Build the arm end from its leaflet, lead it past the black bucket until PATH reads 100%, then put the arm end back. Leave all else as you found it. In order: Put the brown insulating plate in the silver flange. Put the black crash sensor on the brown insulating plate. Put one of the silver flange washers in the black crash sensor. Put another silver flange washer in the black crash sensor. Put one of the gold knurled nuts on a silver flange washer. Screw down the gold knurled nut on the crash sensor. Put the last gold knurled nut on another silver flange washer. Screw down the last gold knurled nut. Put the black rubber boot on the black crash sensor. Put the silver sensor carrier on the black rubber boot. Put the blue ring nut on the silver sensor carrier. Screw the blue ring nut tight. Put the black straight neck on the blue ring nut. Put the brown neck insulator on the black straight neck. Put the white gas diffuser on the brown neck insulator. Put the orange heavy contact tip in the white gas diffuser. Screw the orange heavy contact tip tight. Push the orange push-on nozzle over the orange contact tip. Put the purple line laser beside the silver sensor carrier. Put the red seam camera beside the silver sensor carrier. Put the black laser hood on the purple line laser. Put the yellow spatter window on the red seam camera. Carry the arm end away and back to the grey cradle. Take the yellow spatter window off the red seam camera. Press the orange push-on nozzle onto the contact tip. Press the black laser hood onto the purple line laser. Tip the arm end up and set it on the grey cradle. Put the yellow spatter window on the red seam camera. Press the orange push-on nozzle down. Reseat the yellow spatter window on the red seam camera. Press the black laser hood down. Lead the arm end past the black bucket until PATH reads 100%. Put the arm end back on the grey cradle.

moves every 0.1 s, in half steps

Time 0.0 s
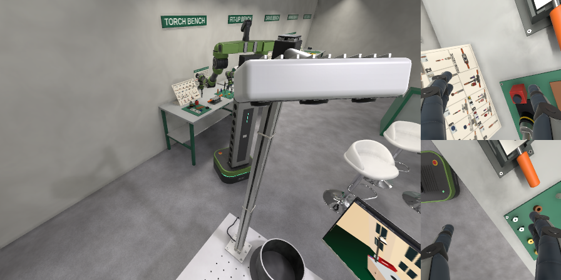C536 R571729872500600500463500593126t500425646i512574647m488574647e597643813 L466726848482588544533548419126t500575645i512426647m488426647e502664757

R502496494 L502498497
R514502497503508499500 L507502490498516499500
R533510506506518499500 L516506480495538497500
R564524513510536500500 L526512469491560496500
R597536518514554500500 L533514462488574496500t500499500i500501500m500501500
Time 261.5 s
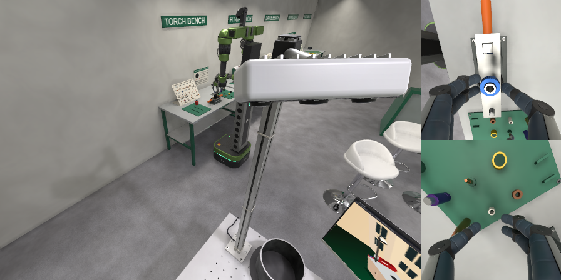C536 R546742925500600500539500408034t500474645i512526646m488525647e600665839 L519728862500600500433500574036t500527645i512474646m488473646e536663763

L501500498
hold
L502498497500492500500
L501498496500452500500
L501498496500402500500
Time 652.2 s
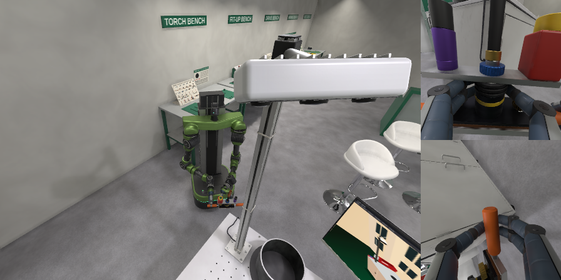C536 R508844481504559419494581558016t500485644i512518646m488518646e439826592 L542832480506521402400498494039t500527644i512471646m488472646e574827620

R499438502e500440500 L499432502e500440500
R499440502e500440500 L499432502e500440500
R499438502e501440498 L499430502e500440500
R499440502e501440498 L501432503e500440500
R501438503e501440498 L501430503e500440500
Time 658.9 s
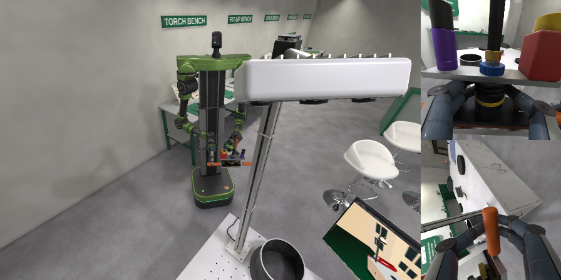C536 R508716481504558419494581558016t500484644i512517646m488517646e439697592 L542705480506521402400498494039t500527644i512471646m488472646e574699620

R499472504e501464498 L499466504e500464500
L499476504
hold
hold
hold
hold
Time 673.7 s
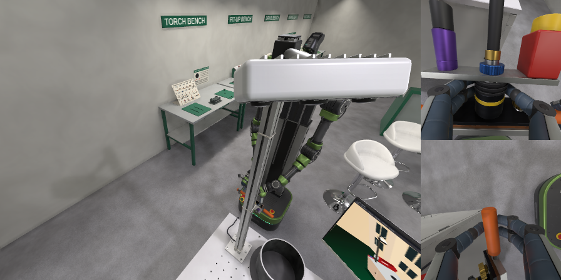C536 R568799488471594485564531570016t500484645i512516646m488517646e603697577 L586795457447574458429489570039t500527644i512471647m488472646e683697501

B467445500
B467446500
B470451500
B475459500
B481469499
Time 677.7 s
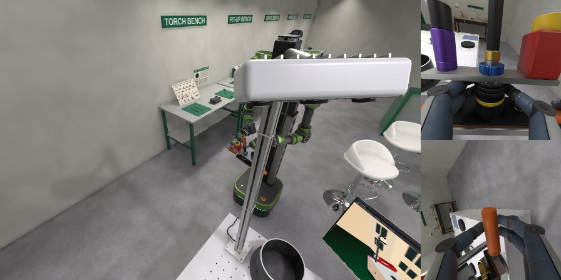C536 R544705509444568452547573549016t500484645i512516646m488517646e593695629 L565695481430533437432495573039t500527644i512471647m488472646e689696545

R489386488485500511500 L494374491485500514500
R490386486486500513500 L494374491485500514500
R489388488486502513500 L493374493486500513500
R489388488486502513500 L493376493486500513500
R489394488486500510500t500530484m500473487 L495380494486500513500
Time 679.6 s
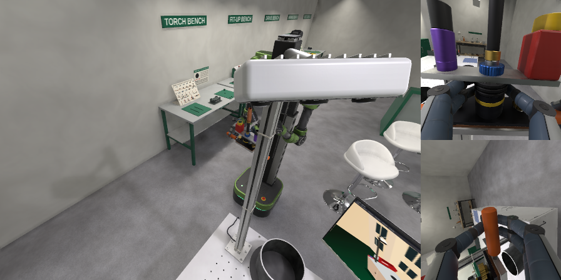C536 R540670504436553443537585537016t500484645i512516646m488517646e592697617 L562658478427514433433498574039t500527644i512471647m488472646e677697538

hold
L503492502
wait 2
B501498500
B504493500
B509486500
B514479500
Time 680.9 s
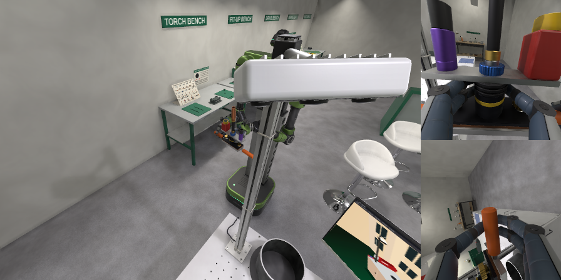C536 R515670507436552443537585537016t500484645i512516646m488517646e567697621 L537658481427514434433498574039t500527644i512471647m488472646e652697542

R501498506 B536444500
B538441500
B539438500
B540437500
B540436500
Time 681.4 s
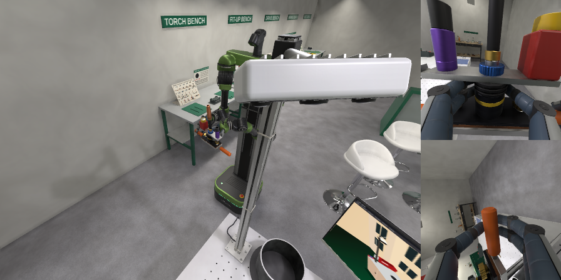C536 R479670512436552443537585537016t500484645i512516646m488517646e531697625 L501658485427514434433498574039t500527644i512471647m488472646e616697546

B540437500
B539438500
B537441500
B535445500
B533449500
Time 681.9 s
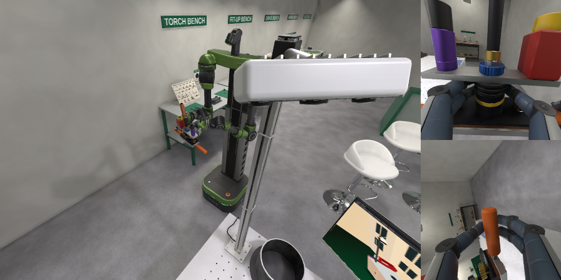C536 R443670517437552443538585537016t500484645i512516646m488517646e495697630 L464658490427514434433498574039t500527644i512471647m488472646e580697551

B529454500
B525459500
B521466500
R508496503 B518473500
B513480500
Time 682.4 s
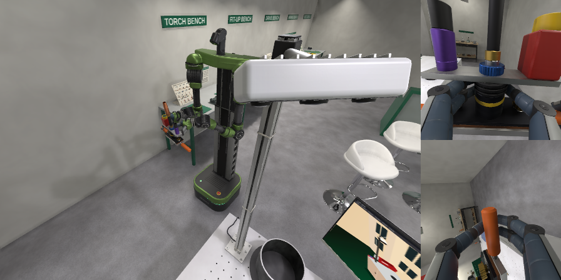C536 R419670520437552443538585536016t500484645i512516646m488517646e472697633 L441658493427514434433498574039t500527644i512471647m488472646e557697554

B508487500
hold
B502499500
B505501500
B509500500
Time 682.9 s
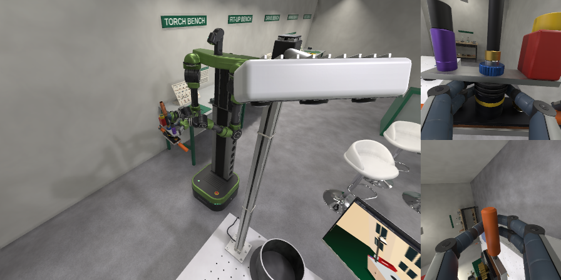C536 R416669520436552443537585536016t500484645i512516646m488517646e468697633 L438658493427514434433498574039t500527644i512471647m488472646e553697554

B513500500
B517499500
B520499500
B523498499
B527499500
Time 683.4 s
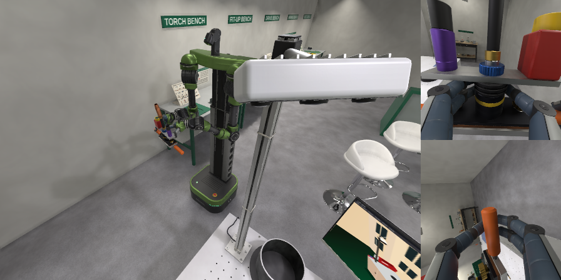C536 R409670513436552443537585537016t500484645i512516646m488517646e462697626 L431658486427514434433498574039t500527644i512471647m488472646e547697547

B531499500
B534499500
B537498499
B540498500
B543498500
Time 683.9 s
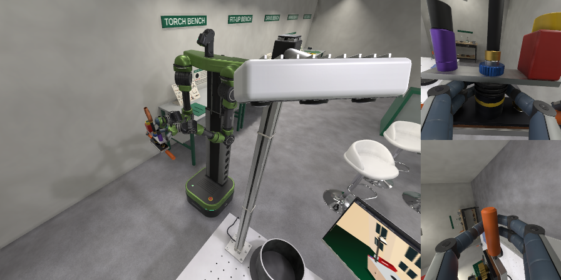C536 R398670500436552443537585537016t500484645i512516646m488517646e450697613 L419658473426514434433498574039t500527644i512471647m488472646e535697534

B546498500
B548498500
B551498500
B554498500
B557497499
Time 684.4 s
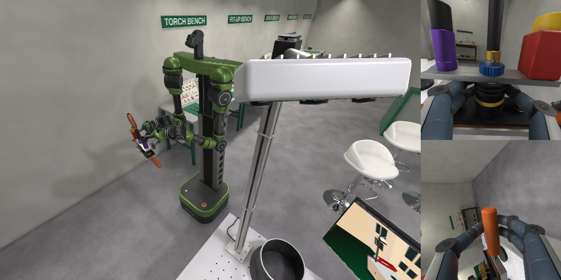C536 R381669482436552443537585536016t500484645i512516646m488517646e433697595 L402658455426514434433498574039t500527644i512471647m488472646e518697515

B558497499
B560497500
B562497500
B564497500
B566497500
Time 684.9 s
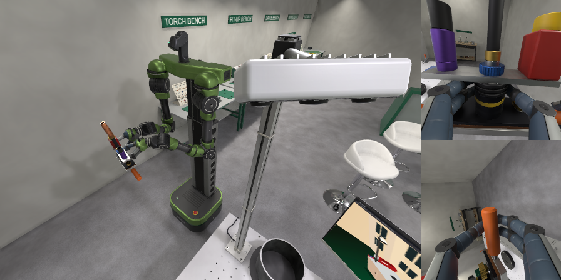C536 R359670459436552443537585536016t500484645i512516646m488517646e412697572 L381658432426514434433498574039t500527644i512471647m488472646e497697493

B567497500
B568497499
B569497499
B570497500
B571497500
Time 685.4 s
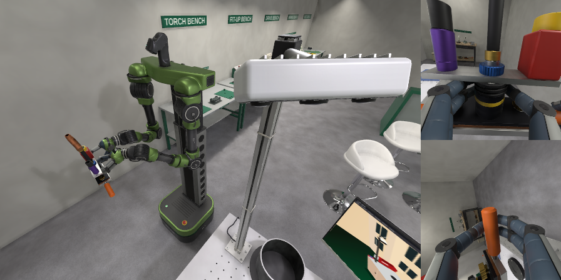C536 R336670433436552443538585536016t500484645i512516646m488517646e388697546 L357658406426514434433498574039t500527644i512471647m488472646e473697467

B571497500
B571497500
B571497500
B571497499
B571497499
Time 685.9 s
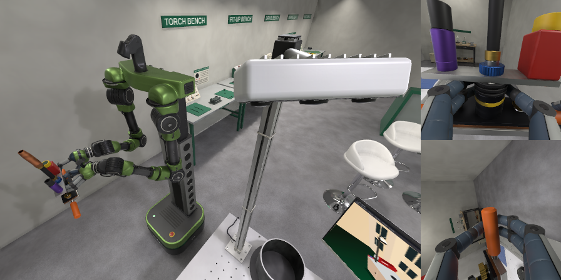C536 R311670406436552444538585536016t500484645i512516646m488517646e364697519 L333658379426514434433498574039t500527644i512471647m488472646e449697440

B570497500
B570497500
B569497500
B568497500
B566497500
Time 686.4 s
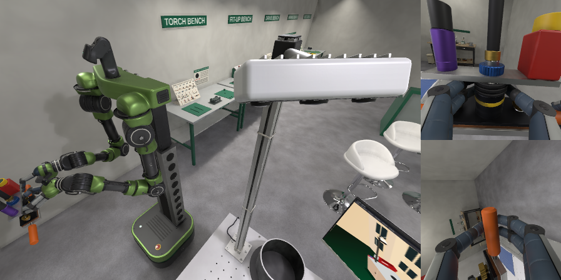C536 R287670380436552444538585536016t500484645i512516646m488517646e340697493 L308658353426514434433498574039t500527644i512471647m488472646e425697413

B564497499
B563497499
B561497500
B559497500
B557497500
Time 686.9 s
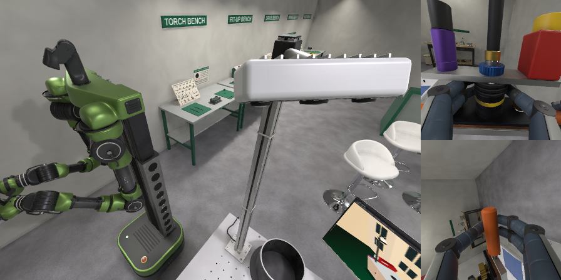C536 R265670357436552444538585536016t500484645i512516646m488517646e318697470 L287658330426514434433498574039t500527644i512471647m488472646e403697390

B555497500
B552498500
B550498499
B547498499
B544498500
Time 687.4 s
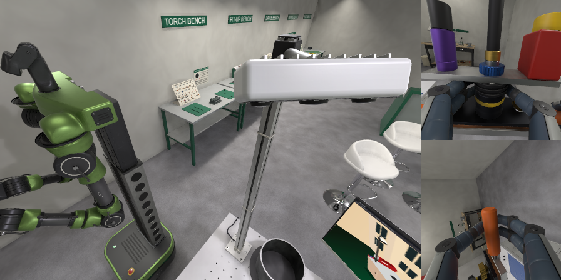C536 R247670337436552444538585536016t500484645i512516646m488517646e300697450 L268658310426514434433498575039t500527644i512471647m488472646e385697370

B541498500
B538498500
B535499500
B531499500
B528499500
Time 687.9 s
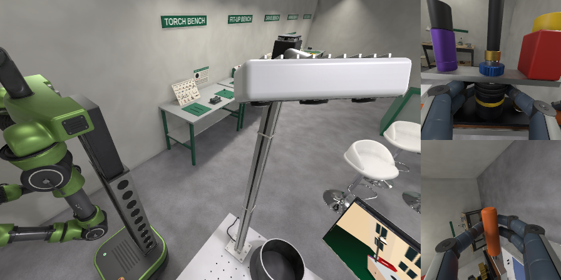C536 R234670323436552444538585536016t500484645i512516646m488517646e288697436 L256658296426514434433498575039t500527644i512471647m488472646e372697356

B525499500
Rt500530483m500474488 B521499500
B517499500
B514499500
B511499500
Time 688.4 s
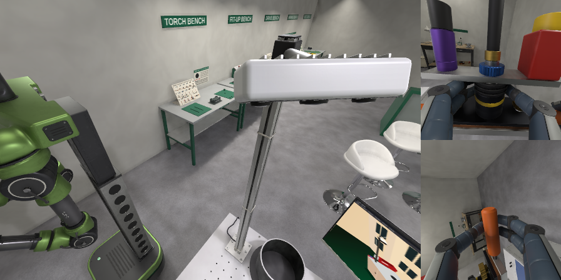C536 R227670316436552444538585536015t500484644i512516646m488517646e280697429 L249658289426514434433498575039t500527644i512471647m488472646e365697349

B507500500
hold
B502499504
B505496511
B511494520
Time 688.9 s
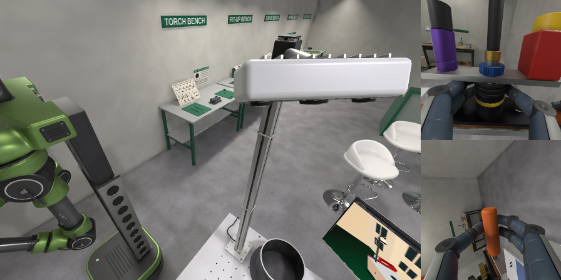C536 R227669313437552443537585537015t500484644i512516646m488517646e278697427 L249658286427514433432498574039t500527644i512471647m488472646e363697348

B516491529
B520489538
B524487546
B528485554
B532483561
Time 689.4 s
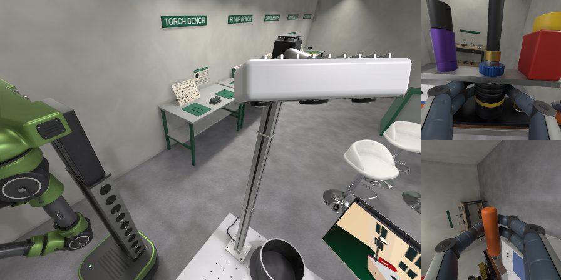C536 R228670294445552435532585542015t500484644i512516646m488517646e263697413 L253658270437514424423498563039t500527644i512471647m488472646e359697347

B536481568
B539480573
B541479578
B543478581
B545478585
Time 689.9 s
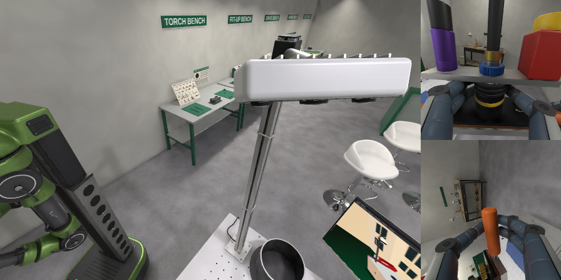C536 R238670260464552423520585548015t500484644i512516646m488517646e241697385 L269658244459514410409498541039t500527644i512471647m488472646e351697346

B546477587
B547477588
B547477587
B546477586
B545477585
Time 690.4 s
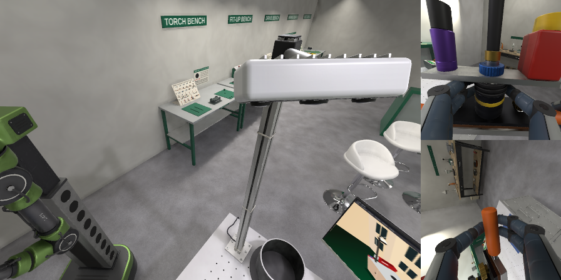C536 R261670225490552415504585552015t500484644i512516646m488517646e226697345 L295658220488514402401498511039t500527644i512471647m488472646e342697342

B544478582
B542480578
B538481573
B535481568
B532483562
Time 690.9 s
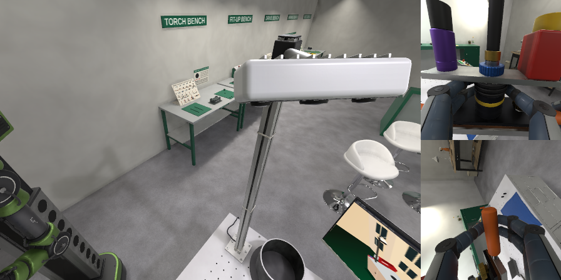C536 R290670202513552416490585552015t500484644i512516646m488517646e224697308 L324658205515514402401498484039t500527644i512471647m488472646e337697336

L500490507500500500500 B529485555
B525487547
L501492506 B520488538
B515491530
B511494521
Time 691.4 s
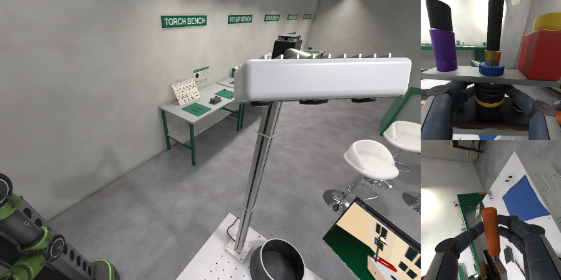C536 R309670192526553419482585549016t500484644i512516646m488517646e227697286 L342658201530514406405498469039t500527644i512471647m488472646e334697332

B506497512
hold
hold
hold
hold
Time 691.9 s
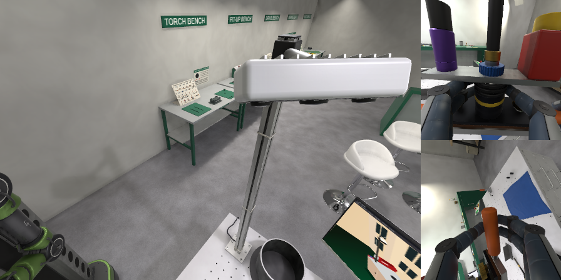C536 R312669192528552419481585549015t500484644i512516646m488517646e227697284 L345658202533514407406498467039t500527644i512471647m488472646e334697331

hold
L499492502502500501500
B497502502
B492507505
B485513508
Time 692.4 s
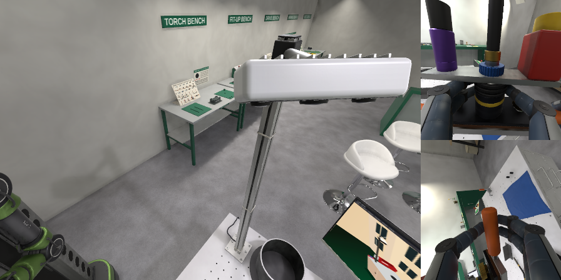C536 R313670192528553420481585549016t500484644i512516646m488517646e228697285 L346658202533515407406498466039t500527644i512471647m488472646e334697333

B479519511
L501490516 B473525515
B467530519
B461534522
B456537525
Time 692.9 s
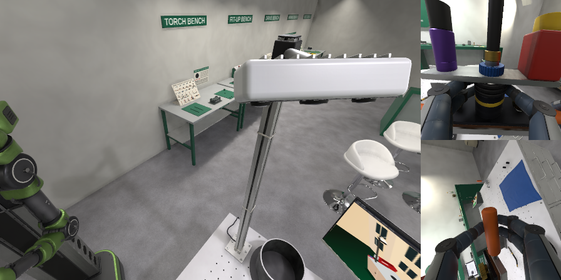C536 R325670215533552421478585548015t500484644i512516646m488517646e235697302 L357658226538515409408498461039t500527644i512471647m488472646e338697355

B453541527
B449544528
B446546530
B444547531
B443549532
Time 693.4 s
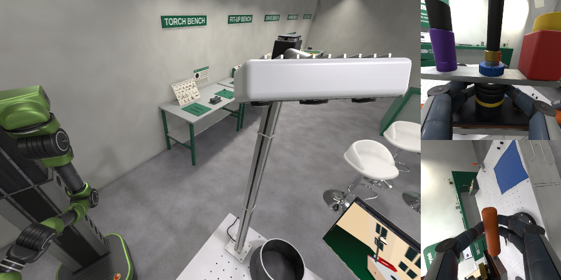C536 R342670254540552425473585545015t500484644i512516646m488517646e244697331 L373658269547515413412498452039t500527644i512471647m488472646e341697395

B443549532
B443549532
B444547531
B446546530
B449544529
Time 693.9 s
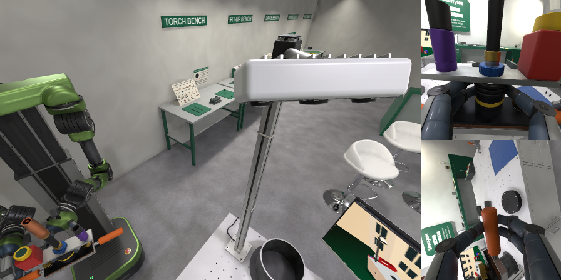C536 R357670299548552430468585542015t500484644i512516646m488517646e251697365 L386658318557515419418498442039t500527644i512471647m488472646e340697439

B453541527
B457537524
B462533521
B467529519
B473524516
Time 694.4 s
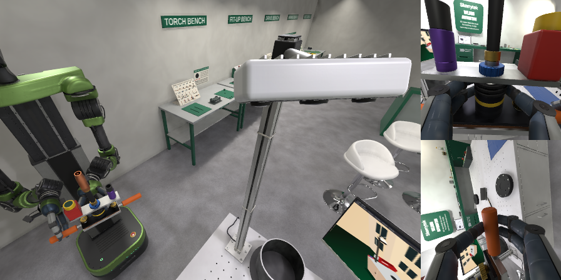C536 R365669334554552434465585539015t500484644i512516646m488517646e254697390 L392658355563515424423498436039t500527644i512471647m488472646e336697471

B479518512
B486513508
B493507504
hold
hold
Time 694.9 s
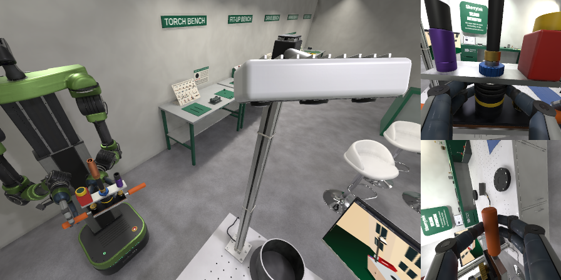C536 R367669345556552436464585538015t500484644i512516646m488517646e254697398 L394658366565515426425498434039t500527644i512471647m488472646e334697482

R511508498505498506500 L511504498507498507500
R524514504511496512500 L524512504513496514500
R536522508516494519500 L538522509518494520500
R543528508518494523500 L546528508518494523500
R547530503520494524500 L548532504520494524500
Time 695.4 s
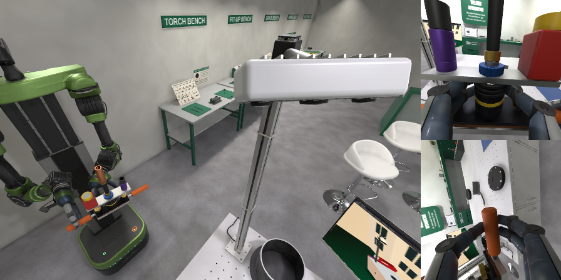C536 R371673345553561441456579543015t500484644i512516646m488517646e261697397 L398662366565526429427497432039t500527644i512471647m488472646e337697477

R546530500520494524500 L548532501520494524500
R546532500521494522500 L548532501520494524500
R545530502521494522500 L547532503520494524500
R545530502521494522500 L545532505518494523500
R547532503520494524500 L547532506518494523500
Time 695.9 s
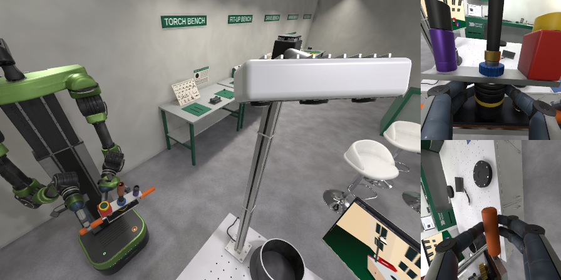C536 R380680345544576452443565551015t500484644i512516646m488517646e275697394 L409671365562545436430495429039t500527644i512471647m488472646e343696470

R547532503520494524500 L547532506518494523500
R548532501518494523500 L548532504520494524500
R546532500520494521500 L547532503520494524500
R546534500520494521500 L547532503520494524500
R546534500521494522500 L545534505520494521500
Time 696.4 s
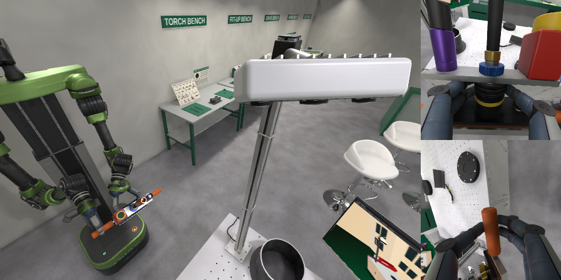C536 R390687345533587464433548556015t500484644i512516646m488517646e288694391 L418679366556562446434494425039t500527644i512471647m488472646e351694463

R545534502521494522500 L545534505520494521500
R547536503521494522500 L544534506518494523500
R547536503520494524500 L545534505520494524500
R548536501520494521500 L545534505520494524500
R546536500518494523500 L545534505520494524500
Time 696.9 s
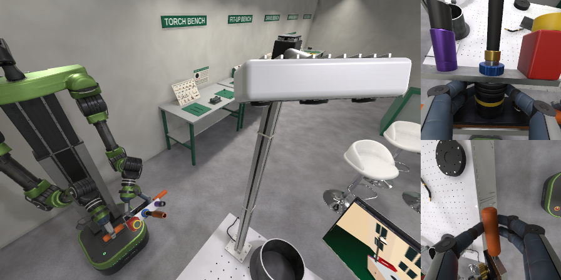C536 R399695345520596478424529558015t500484644i512516646m488517646e301689387 L428688366548577457438495422039t500527644i512471647m488472646e359691456

R546536500520494521500 L544534506518494523500
R546536500521494522500 L544534506518494523500
R547538503521494522500 L544534506520494521500
R547538503520494521500 L544534506520494521500
R548538501520494521500 L544534506520494521500
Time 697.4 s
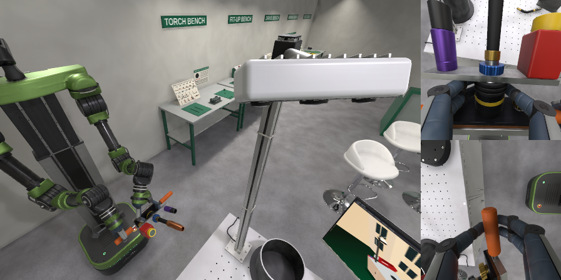C536 R409703345505600492419509558015t500484644i512516646m488517646e314681382 L437698367537588470441497419039t500527644i512471647m488472646e368686451

R546538500520494521500 L541534507518494523500
R546538500520494521500 L541534507518494523500
R545538502520496521500 L541534507518494523500
R543538501518496520500 L541534507518494523500
R539534503516496519500 L537528506518494520500
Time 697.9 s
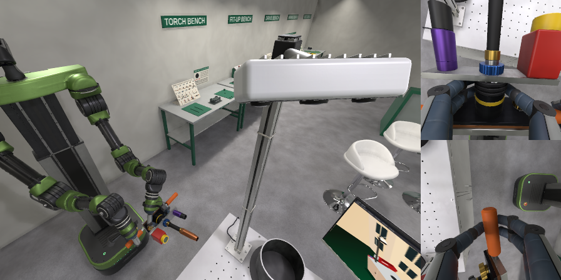C536 R418711346490599506417489554015t500484644i512516646m488517646e327670377 L446708368523596483445499416039t500527644i512471647m488472646e378679445

R526524501511496512500 L525516505513496514500
L511502505
hold
R496494502501500498500t500517490i500485494m500484493 Lt500470487i500529489
Rt500513493
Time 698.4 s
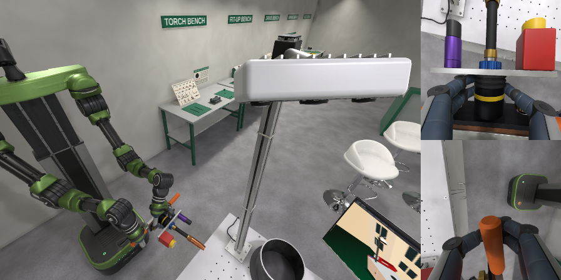C536 R422714346484598510417481552000t500501636i512503641m488503641e333664375 L450712369516598490447500416039t500527644i512468648m488472647e383675443

hold
Rt500514493i500487494m500487494
Rt500514492m500486494
Rt500515491i500486493m500485493
hold
